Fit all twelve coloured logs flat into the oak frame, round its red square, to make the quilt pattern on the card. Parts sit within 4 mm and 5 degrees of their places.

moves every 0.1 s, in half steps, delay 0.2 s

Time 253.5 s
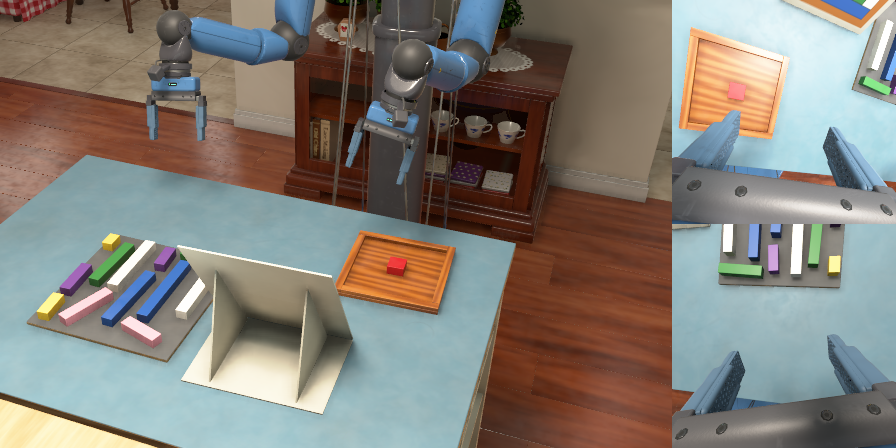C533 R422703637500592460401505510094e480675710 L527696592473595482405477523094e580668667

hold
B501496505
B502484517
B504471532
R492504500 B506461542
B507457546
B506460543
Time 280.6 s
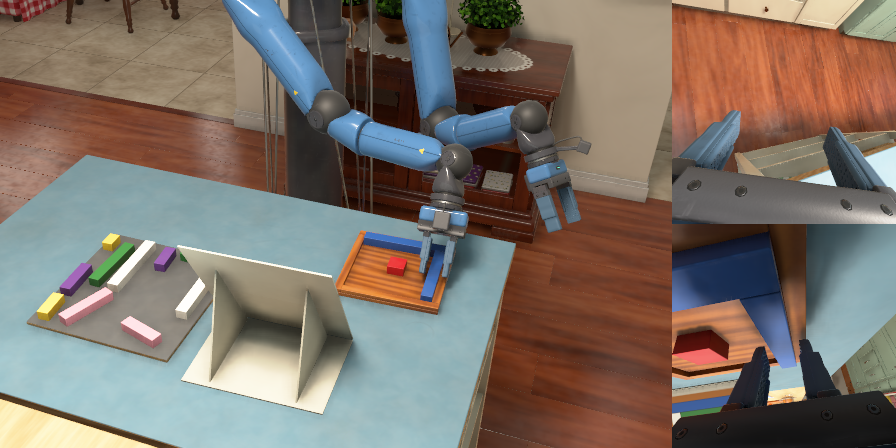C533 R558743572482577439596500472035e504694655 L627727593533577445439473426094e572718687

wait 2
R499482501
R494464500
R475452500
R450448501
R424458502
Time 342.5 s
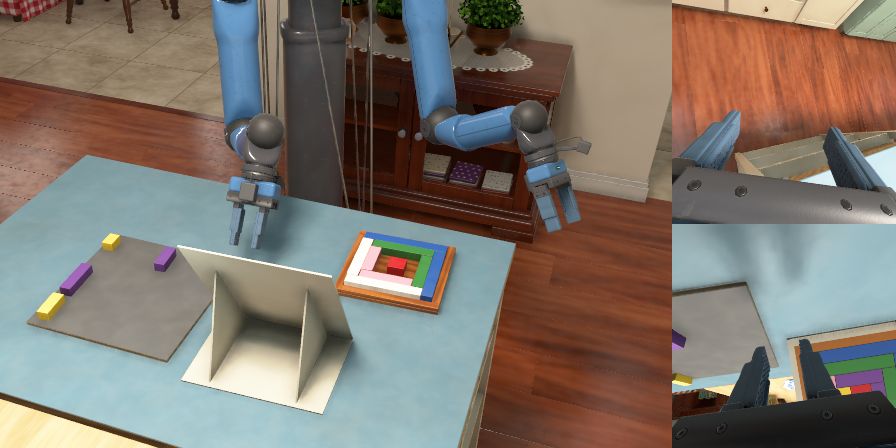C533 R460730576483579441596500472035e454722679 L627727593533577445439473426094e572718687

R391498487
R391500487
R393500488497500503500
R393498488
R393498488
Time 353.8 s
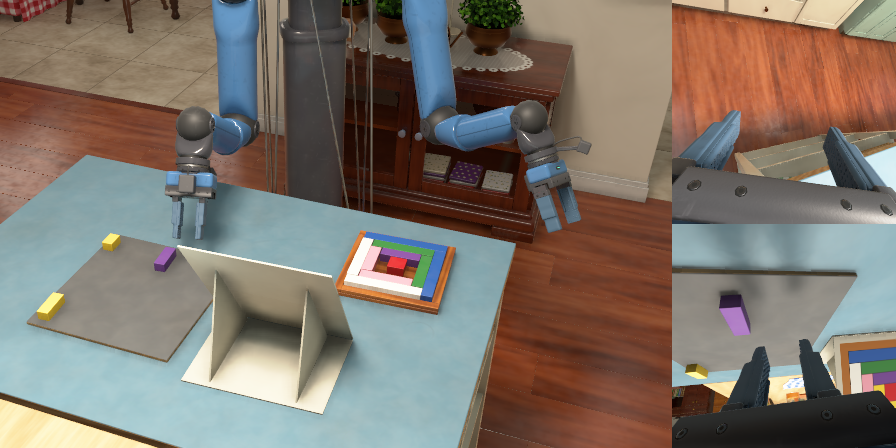C533 R430732584493579439599499488035e450723689 L627727593533577445439473426094e572718687

R482530499
R494516500499502501500
hold
R500500500
hold
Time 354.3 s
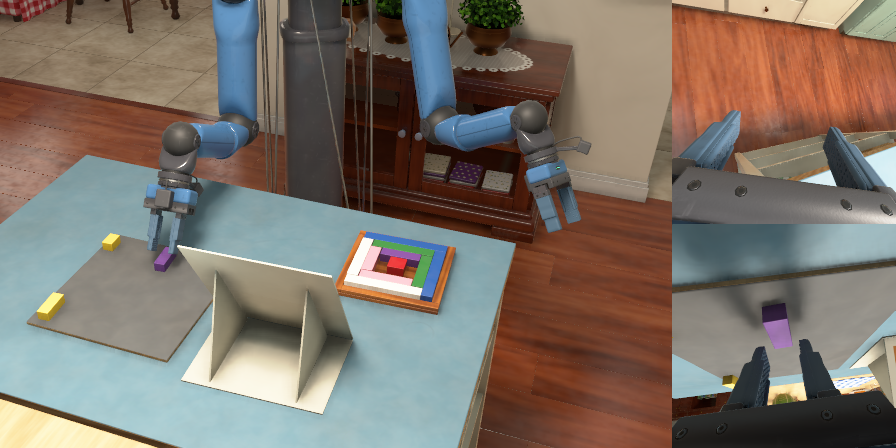C533 R420740584485579441597500475035e449723690 L627727593533577445439473426094e572718687

hold
hold
R500506500
R500512500
R500512500500502500500
R499508499
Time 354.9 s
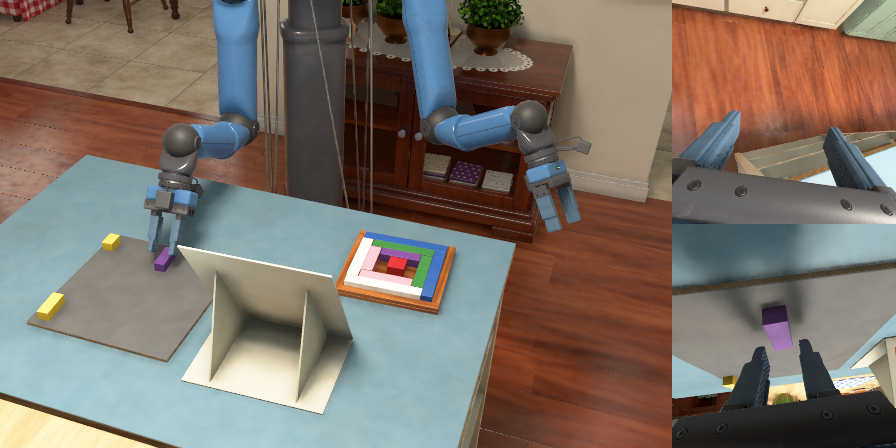C533 R420741584485579441597500475035e449723690 L627727593533577445439473426094e572718687

R500506500
R500502500
hold
R500498500500500500482
hold
hold
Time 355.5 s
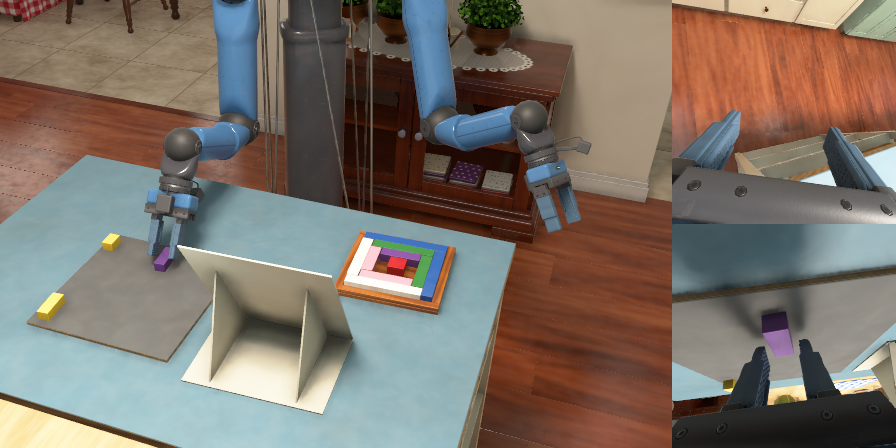C533 R420743584484579441597500474035e450723691 L627727593533577445439473426094e572718687

hold
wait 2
R500498500
R500484500
R503464500
R516446499
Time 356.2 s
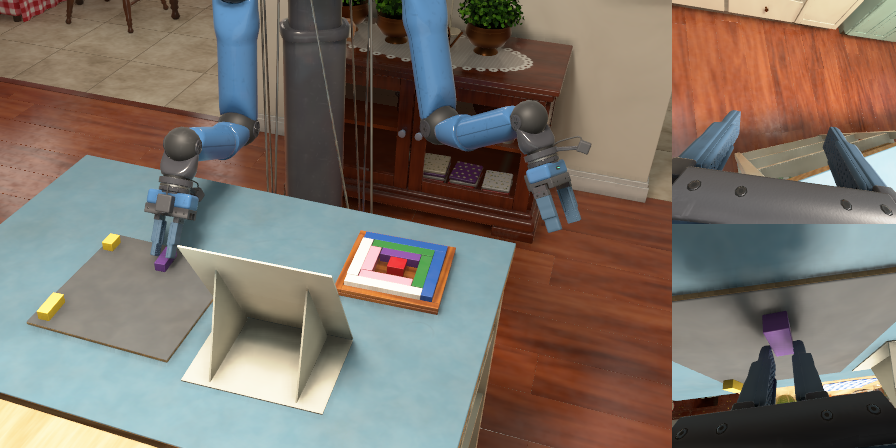C533 R420742584484579441597500474022e450723691 L627727593533577445439473426094e572718687

R534436497
R564446496501500501500
R589464493
R602480492500500503500
R605492492500500503500
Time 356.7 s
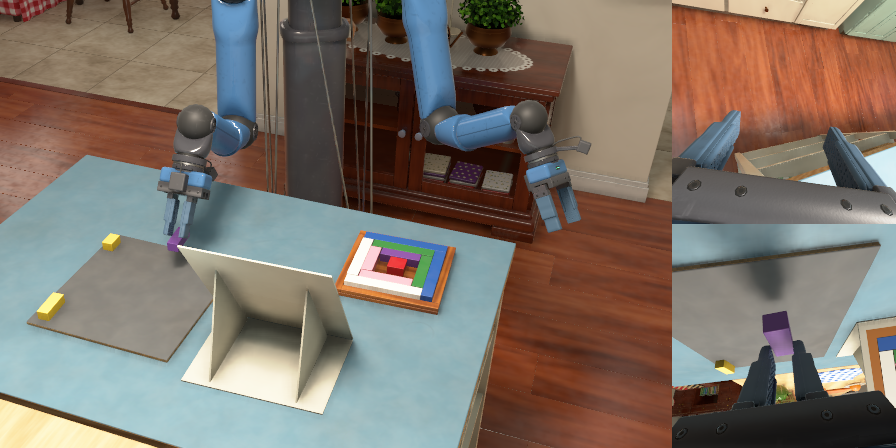C533 R430728583483579441597501474022e449723686 L627727593533577445439473426094e572718687

R605498495500500503500
R606500493500500503500
R605500492501500501500
R605500492501500501500
R605500492501500501500
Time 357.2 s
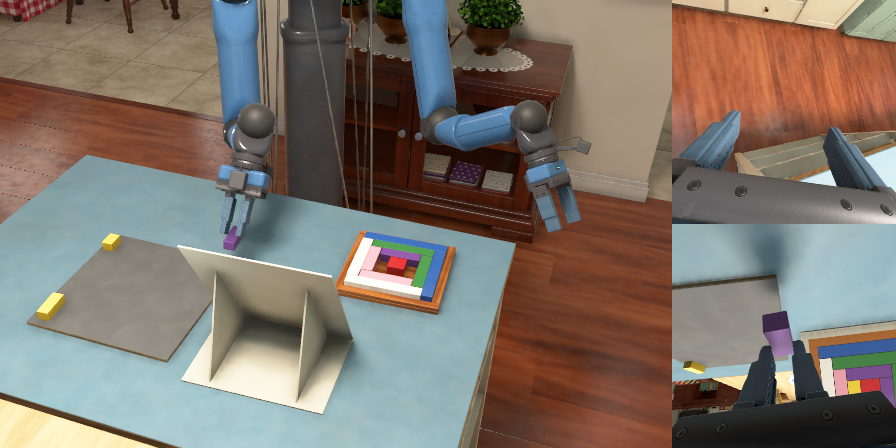C533 R459727581480578441596504473022e453722683 L627727593533577445439473426094e572718687

R606500493501500501500
R605500495501500501500
R605498495500500503500
R605498492500500503500
R605500492501500501500
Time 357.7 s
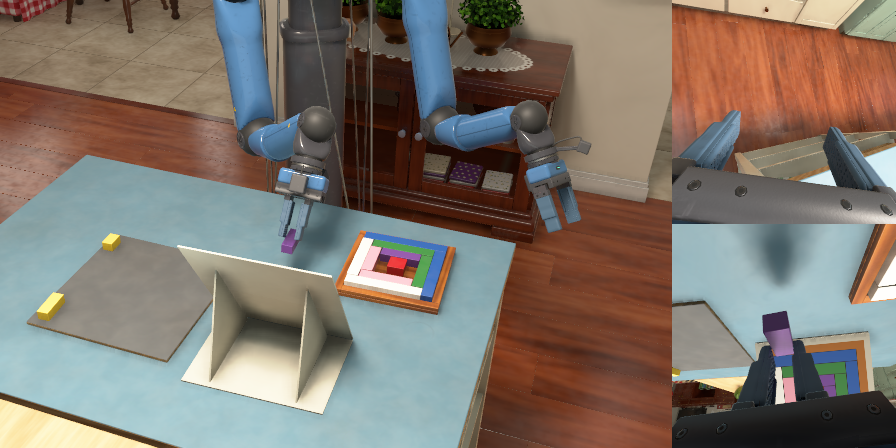C533 R488727579478579442596507473022e463720673 L627727593533577445439473426094e572718687

R606500493501500501500
R605498495501500501500
R605498495501500501500
R605500492501500501500
R605506492501500501500
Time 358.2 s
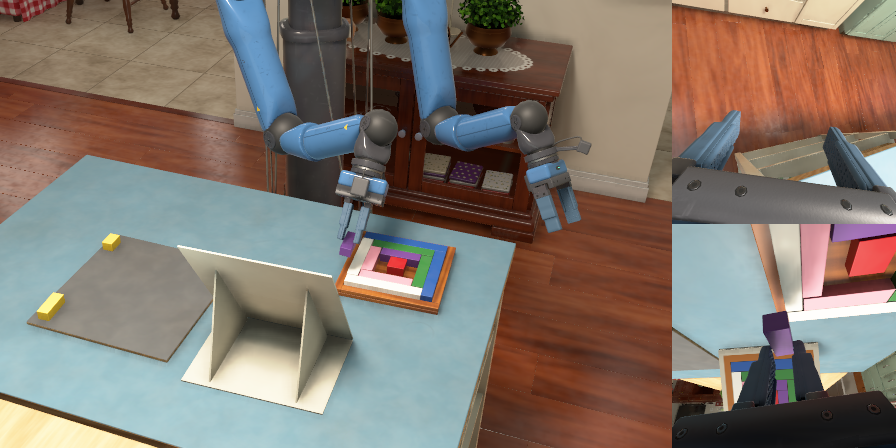C533 R518727577475578443595510472022e479713664 L627727593533577445439473426094e572718687

R600512493500500503500
R583522496
R565530497501498501500
R537532497
R516528499
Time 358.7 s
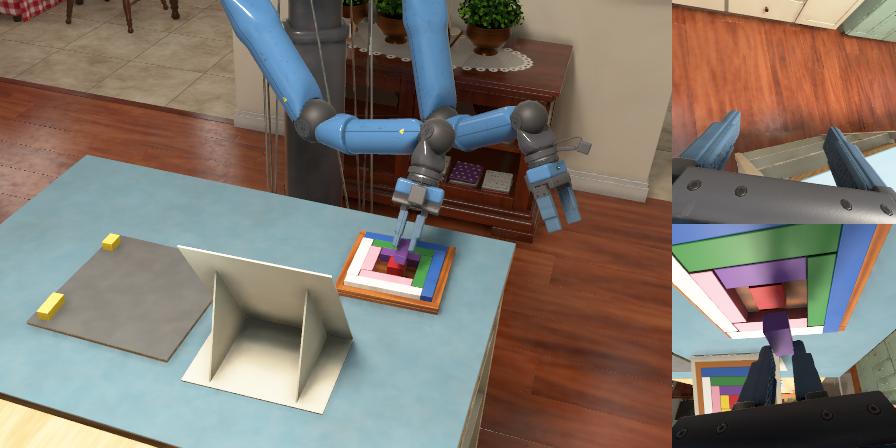C533 R544731575472578444595513471022e497701657 L627727593533577445439473426094e572718687

R503516500
hold
hold
hold
hold
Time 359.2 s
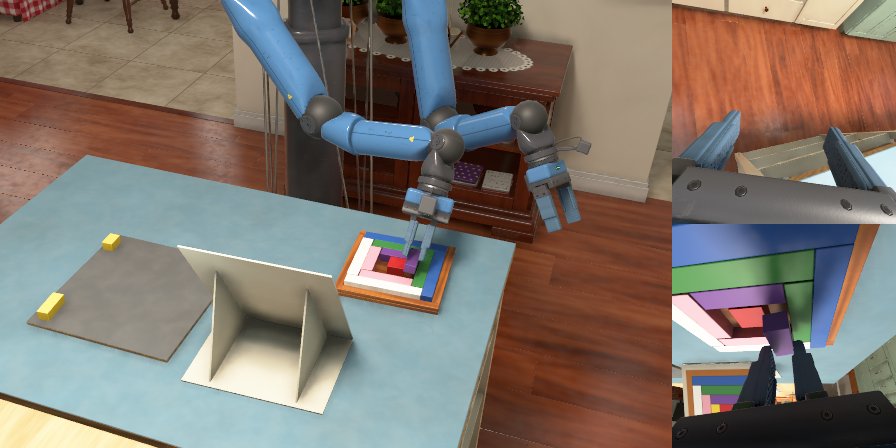C533 R547735575473578444595513472022e500698657 L627727593533577445439473426094e572718687

R497506500
R496510499
R497510497
R499508499
R503504500
R504502499
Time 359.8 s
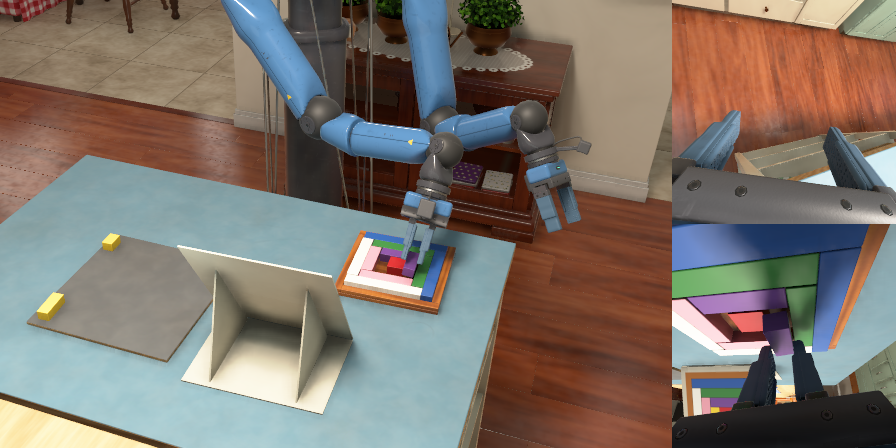C533 R547737575473578444595513472022e500699656 L627727593533577445439473426094e572718687

R503502500499500496500
R499506501499500493500
R499512501496500487500
R497514500494500483500
R499514501496500487500
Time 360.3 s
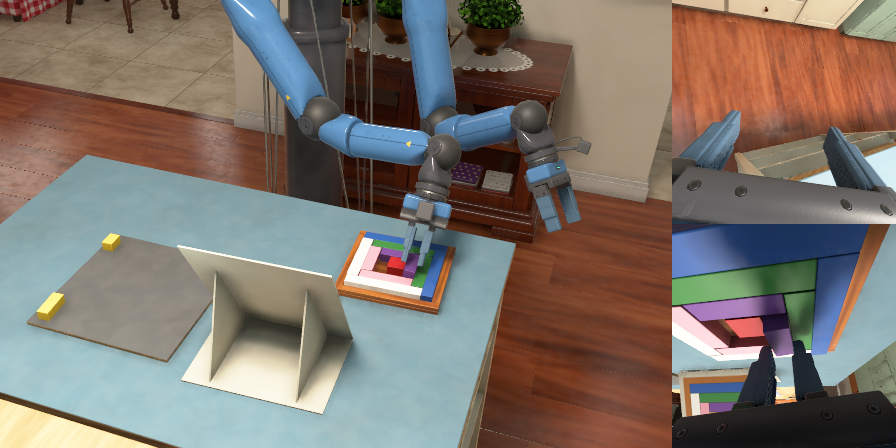C533 R547739575475579443595509472022e499699657 L627727593533577445439473426094e572718687

R500510500497500492513
R500506500
hold
hold
hold
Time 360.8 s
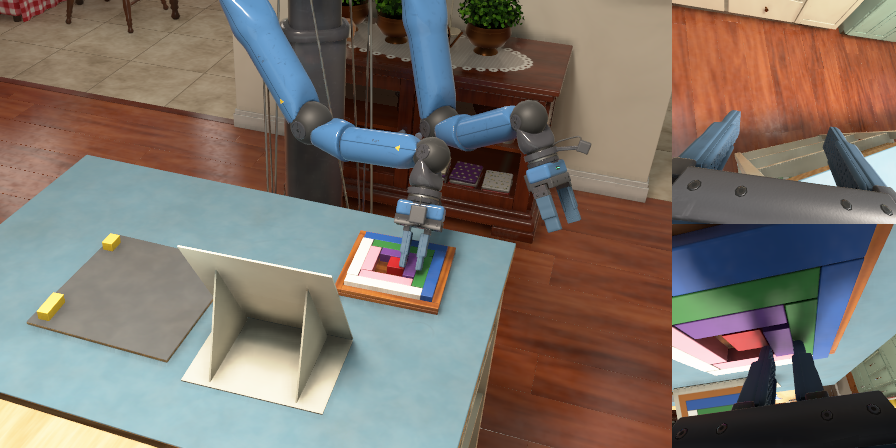C533 R546742575482579441596500471022e495703659 L627727593533577445439473426094e572718687

hold
hold
hold
R497482500
R490464499
R466454494
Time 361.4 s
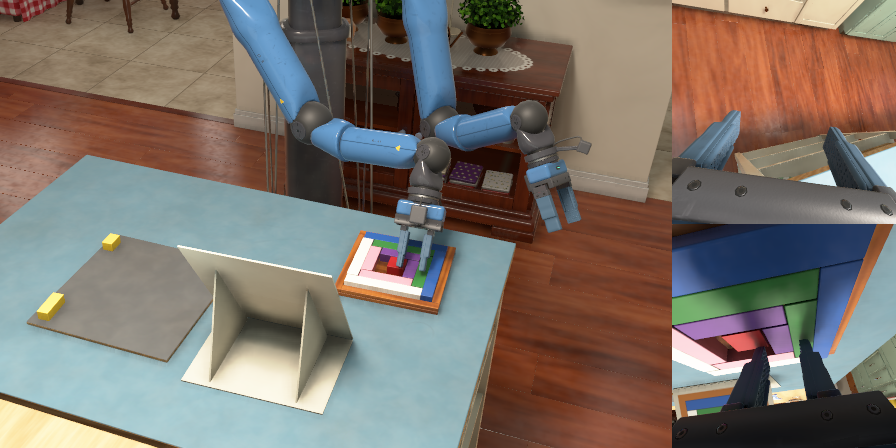C533 R547741575482579441596500471035e495703659 L627727593533577445439473426094e572718687

R436456490
R411468484
R395482483
R388492481499500501500
R390498480
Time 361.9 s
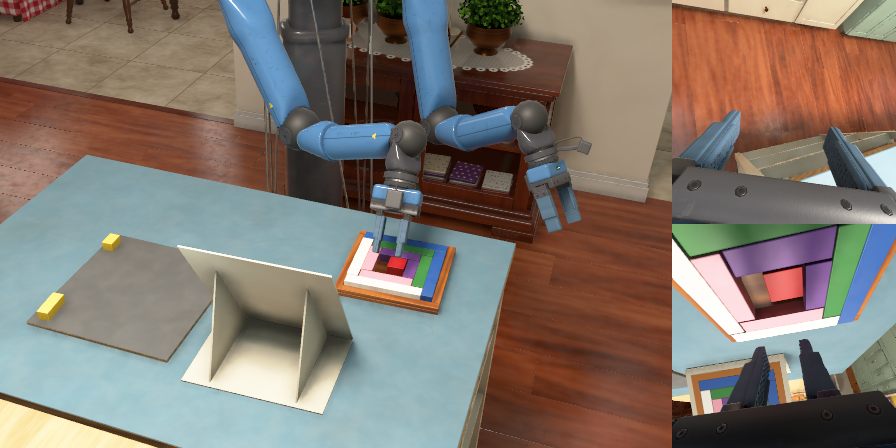C533 R531731572483579441596500472035e488708660 L627727593533577445439473426094e572718687

R391500481
R391500481
R390500483499500501500
R390500483
R391500481
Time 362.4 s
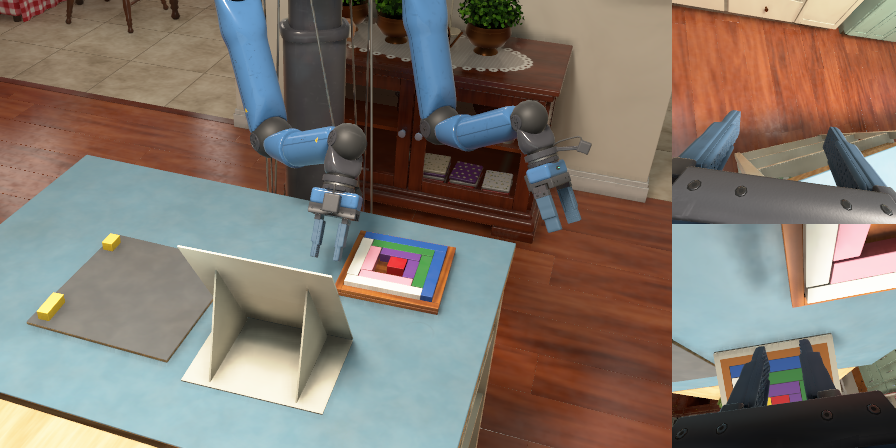C533 R497730566483578440596500472035e469716664 L627727593533577445439473426094e572718687

R391498481
R391498481499498501500
R390500483
R390500483
R390500483
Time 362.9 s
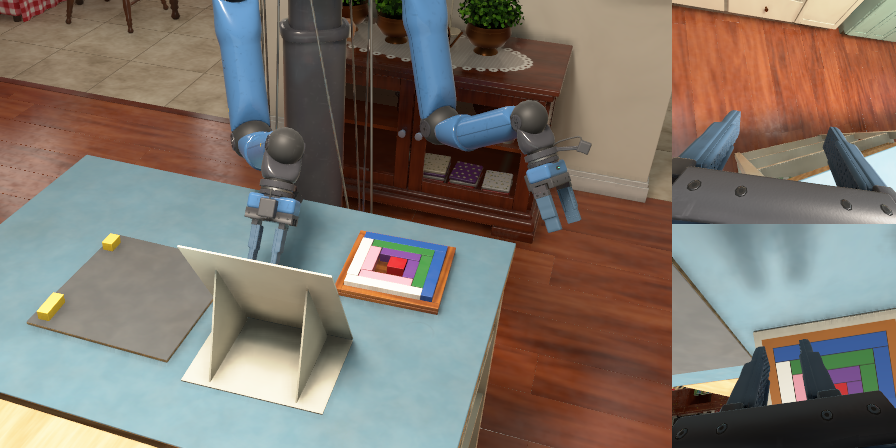C533 R470730562483578440596500473035e460718666 L627727593533577445439473426094e572718687

R390498483
R391498481
R391500481
R390500483497500500500
R390498483
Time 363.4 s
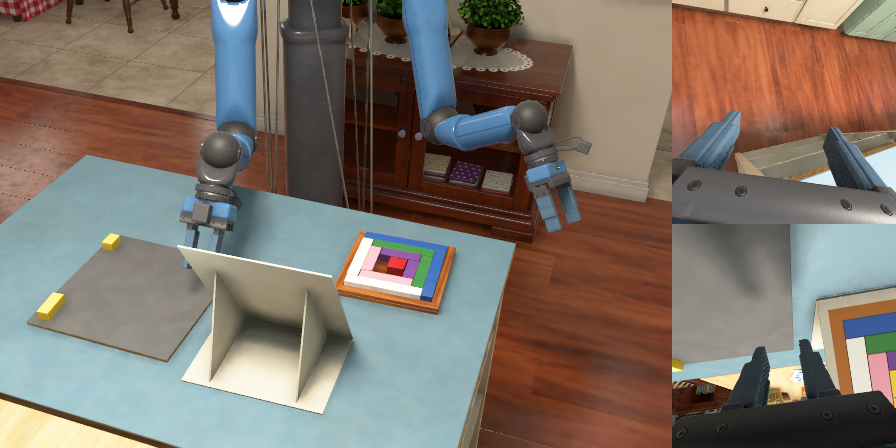C533 R436731556483578440596500473035e449718664 L627727593533577445439473426094e572718687

R390498483
R391498481
R391500481
R391498481
R390498483
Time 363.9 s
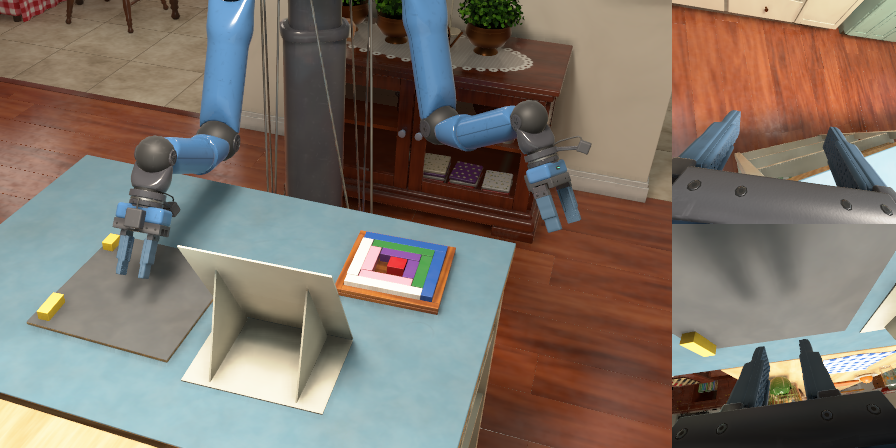C533 R406731551483577439596500474035e439714658 L627727593533577445439473426094e572718687

R390504483499498501500
R395512483
R410524485
R431534490
R460536494
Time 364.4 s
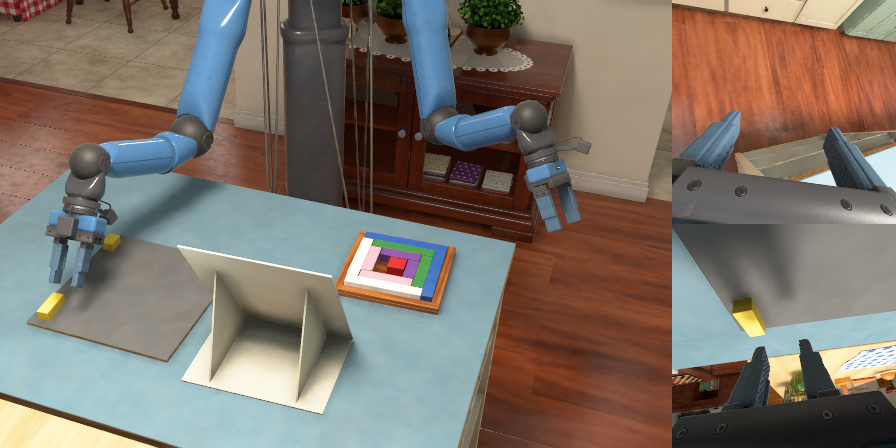C533 R379732546484577438597500475035e427709651 L627727593533577445439473426094e572718687

R486530497
R499516499
hold
hold
R501506501
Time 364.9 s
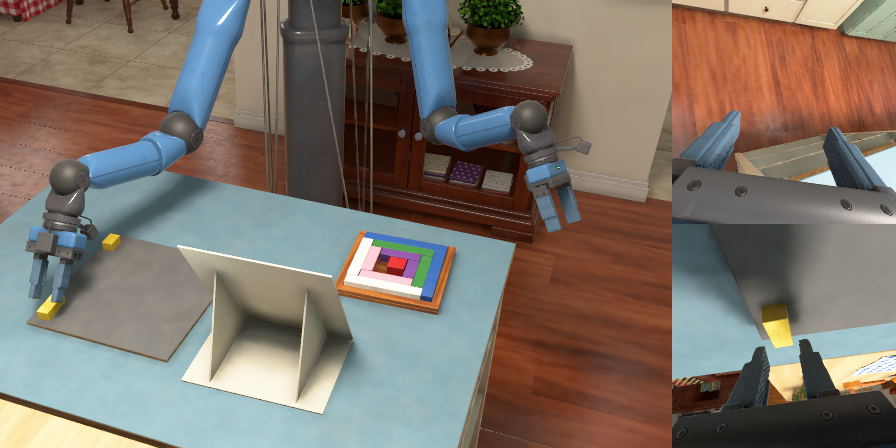C533 R371740545484577438597500475035e423706649 L627727593533577445439473426094e572718687

R501512501
R501512501
R500508500
hold
hold
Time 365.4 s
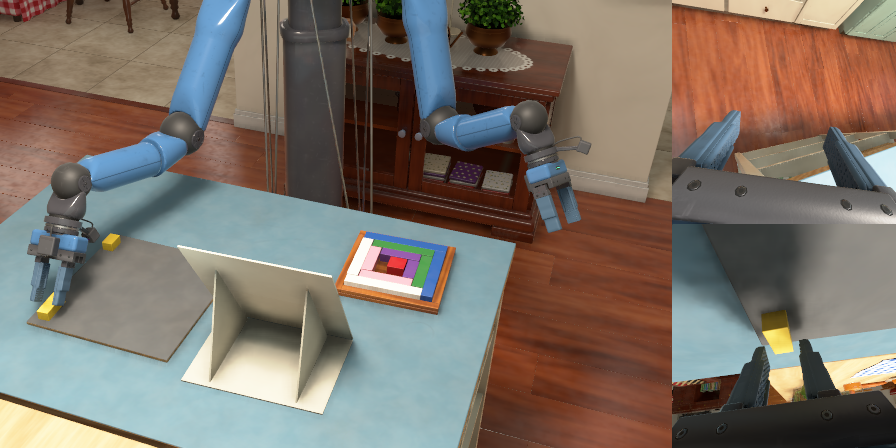C533 R372742545484577438597500474035e423706649 L627727593533577445439473426094e572718687

R499500501500500500482
hold
hold
hold
hold
hold
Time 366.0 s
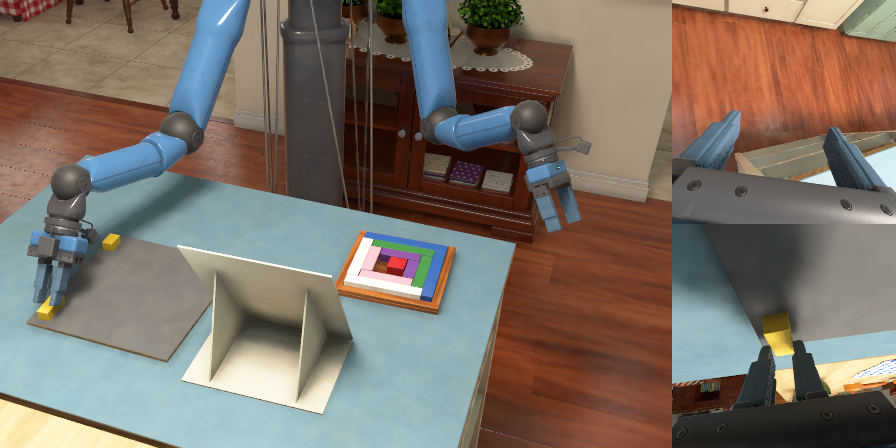C533 R371743545484577438597500475022e423706649 L627727593533577445439473426094e572718687

R501496501
R501482501
R503464500
R517446506500496500500
R535436516499490499500
R564446527500482497500
